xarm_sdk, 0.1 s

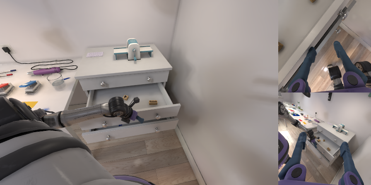R 437 -107 1113, 5 99 -15, 100 -6 -4, 100. L 409 276 684, 46 -14 -87, 9 -97 21, 54. Camera 108 48 1242, 60 42 -68, 57 -82 0
right.set_servo_cartesian([436.9, -106.8, 1113.4, -163.4, -81.1, 70.1])
right.set_gripper_position(850)
left.set_servo_cartesian([409.5, 276.2, 684.3, 166.5, -26.0, 11.4])
left.set_gripper_position(459)

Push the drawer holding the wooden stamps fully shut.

right.set_servo_cartesian([437.1, -106.8, 1113.4, -163.4, -81.1, 70.1])
left.set_servo_cartesian([427.5, 294.7, 683.7, 168.0, -27.4, 11.2])
left.set_gripper_position(462)
